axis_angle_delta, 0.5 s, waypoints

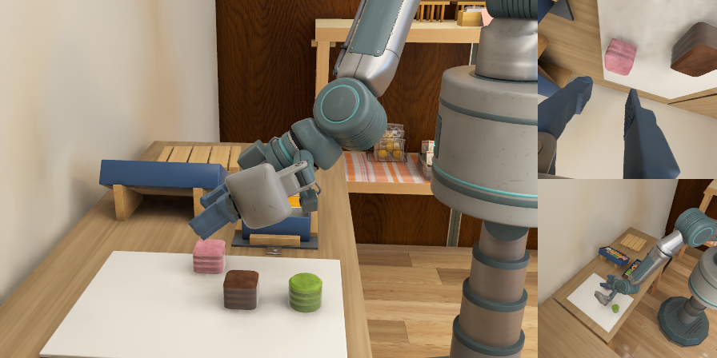R 396 658 88, 73 27 -63, -35 94 -1, 53. Base. Camera 39 1263 416, 37 -86 -35, -92 -39 0

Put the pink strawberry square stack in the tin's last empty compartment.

position: 0.3 -0.6 -3.7; rotation: 0.11 0.13 -0.99 0.6
base: 0.0 0.0 0.0
